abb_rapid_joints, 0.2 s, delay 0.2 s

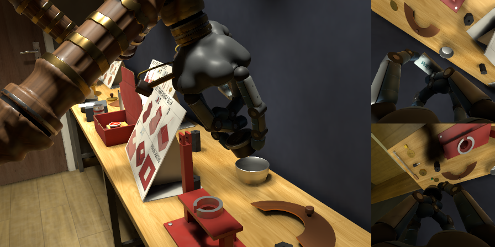R joints 69 36 -74 123 29 -107 -11, 645 -342 339, 37 -6 -93, 77 58 27, 0, tips 0 18 152, 30 0 186, 0 -24 110, -31 0 186. L joints 16 38 -57 106 14 -105 47, 725 -4 345, 45 0 -89, -89 0 -45, 0, tips 0 -15 158, 60 0 183, 0 25 112, -65 0 183. Torso joints 530. Base. Camera 468 -876 566, 15 93 -34, 98 -18 -6
T_ROB_R: MoveAbsJ [68.8,35.9,-74.3,122.9,28.9,-107.1,-10.6], vmax, fine, tool0;
T_ROB_R: g_MoveTo 0.0;
T_ROB_R: Set_thumb [0.0,17.8,151.6];
T_ROB_R: Set_index [30.3,-0.5,185.8];
T_ROB_R: Set_middle [0.0,-24.2,110.4];
T_ROB_R: Set_ring [-30.7,0.1,185.9];
T_ROB_L: MoveAbsJ [16.3,37.6,-57.0,105.7,14.1,-105.3,47.2], vmax, fine, tool0;
T_ROB_L: g_MoveTo 0.0;
T_ROB_L: Set_thumb [0.0,-15.0,157.5];
T_ROB_L: Set_index [60.4,0.0,182.7];
T_ROB_L: Set_middle [0.0,24.9,111.6];
T_ROB_L: Set_ring [-65.2,-0.4,182.8];
Set_torso [530.0];
Set_base [0.0,0.0,0.0];

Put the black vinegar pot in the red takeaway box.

T_ROB_R: MoveAbsJ [68.8,35.9,-74.3,122.9,28.8,-107.2,-10.6], vmax, fine, tool0;
T_ROB_R: Set_thumb [0.0,21.7,146.9];
T_ROB_R: Set_index [25.2,-0.5,184.3];
T_ROB_R: Set_middle [0.0,-25.9,113.0];
T_ROB_R: Set_ring [-25.7,0.2,184.4];
T_ROB_L: MoveAbsJ [16.4,37.5,-57.1,105.8,14.0,-105.4,47.1], vmax, fine, tool0;
T_ROB_L: Set_thumb [0.0,-20.6,151.6];
T_ROB_L: Set_index [52.7,0.0,181.6];
T_ROB_L: Set_middle [0.0,26.0,113.8];
T_ROB_L: Set_ring [-59.0,-0.7,181.9];
Set_base [-0.2,1.4,0.0];
